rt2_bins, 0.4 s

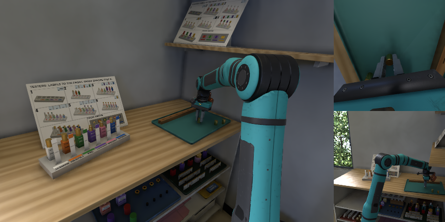R 743 -211 38, 0 1 -100, 84 54 1, 19. Camera -93 339 488, 86 -34 -38, -35 -94 5

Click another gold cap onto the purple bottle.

0 123 170 179 128 128 128 255
